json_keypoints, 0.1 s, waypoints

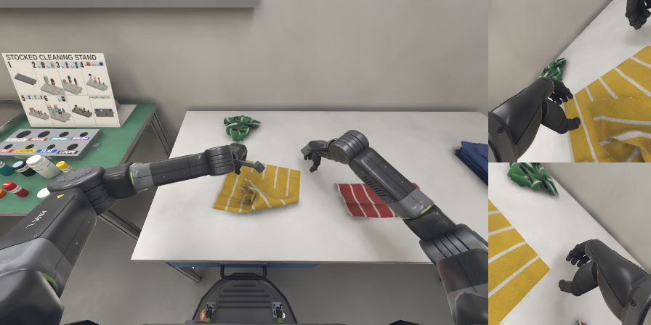R 535 -257 850, 2 0 -100, 100 6 2, 44, tips 15 17 125, 21 76 125, 4 76 126, -12 77 122, -27 79 109. L 521 13 854, 17 -4 -99, -95 25 -17, 44, tips 15 -17 124, 21 -76 125, 4 -77 125, -12 -77 122, -28 -78 109. Base. Head 0 47. Camera 94 -1 1373, 65 0 -76, 0 -100 0
{"right": {"points": [532.3, -257.0, 970.1, 502.7, -259.2, 849.5, 566.7, -255.4, 850.8], "thumb": [15.1, 17.1, 124.7], "index": [21.4, 76.2, 125.3], "middle": [4.3, 76.2, 125.6], "ring": [-12.2, 76.7, 121.8], "little": [-27.4, 78.6, 109.4]}, "left": {"points": [501.3, 17.8, 971.9, 490.8, 20.6, 848.2, 551.7, 4.5, 859.2], "thumb": [14.8, -17.3, 124.4], "index": [20.7, -75.9, 125.3], "middle": [3.7, -76.6, 125.1], "ring": [-12.2, -77.2, 121.6], "little": [-28.0, -78.4, 109.2]}, "base": [0.0, 0.0, 0.000], "head": [0.000, 0.821]}

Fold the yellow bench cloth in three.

{"right": {"points": [524.9, -243.9, 966.9, 495.4, -244.0, 846.3, 559.1, -243.8, 847.5], "thumb": [15.2, 17.1, 124.8], "index": [21.4, 76.0, 125.3], "middle": [4.3, 77.1, 125.6], "ring": [-12.3, 77.3, 121.8], "little": [-27.3, 79.2, 109.4]}, "left": {"points": [516.2, 22.7, 968.6, 500.6, 27.2, 845.4, 562.6, 11.1, 853.8], "thumb": [14.7, -17.2, 123.8], "index": [20.7, -75.7, 125.3], "middle": [3.7, -76.5, 125.1], "ring": [-12.2, -77.0, 121.6], "little": [-27.9, -78.2, 109.2]}, "base": [0.0, -0.3, 0.000], "head": [-0.005, 0.820]}
